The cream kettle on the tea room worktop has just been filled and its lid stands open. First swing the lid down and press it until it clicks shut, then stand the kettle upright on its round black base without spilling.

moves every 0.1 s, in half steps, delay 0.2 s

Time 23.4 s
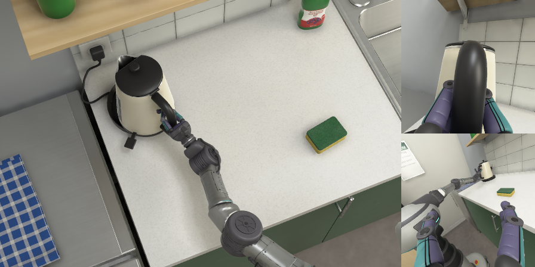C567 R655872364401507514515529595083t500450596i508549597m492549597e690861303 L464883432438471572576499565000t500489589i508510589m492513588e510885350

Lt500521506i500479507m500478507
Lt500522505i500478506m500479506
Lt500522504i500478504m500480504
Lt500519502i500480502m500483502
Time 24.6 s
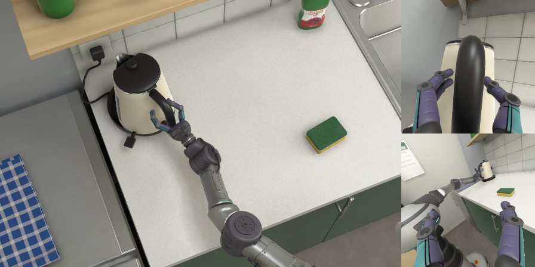C567 R655872364401507514515529595083t500450596i508549597m492549597e690861303 L464883433438472573576500565040t500525596i508475597m492474597e510885350

L536510458492504493500
L542512450492504493500t500499501i500502500m500502500
L540520451492506493500t500495501i500506500m500505500
L533534460490508493500t500492501i500509500m500509500
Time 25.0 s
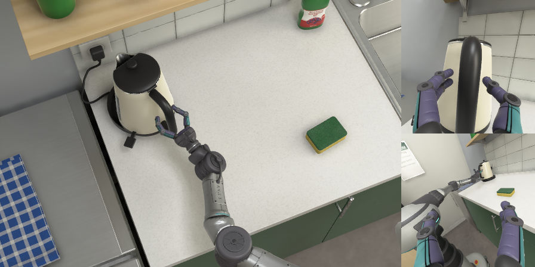C567 R655872364401507514515529595083t500450596i508549597m492549597e690861303 L469885426438478575577500564040t500525596i508475597m492474597e503891337

L523548473490510493500t500489500i500511500m500511500e490510464
L513554483490510493500t500493500i500506500m500512500e493496475
L508546488493508496500t500494500i500506500m500506500e496498486
L505534491495506496500t500498499i500502499m500501499e497500489
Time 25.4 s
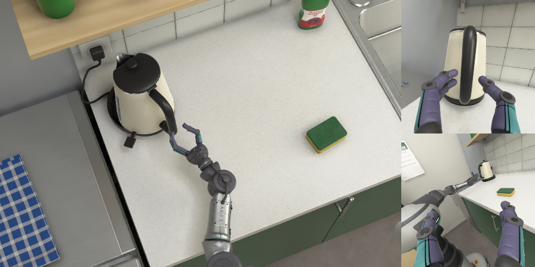C567 R655872364401507514515529595083t500450596i508549597m492549597e690861303 L475894418441487580581500559022t500517597i508484597m492483597e500894328

L502518494t500489496i500509497m500507497
L501506498t500498500i500502500m500502500
Lt500494498i500505499m500505499
Lt500488494i500510496m500510496
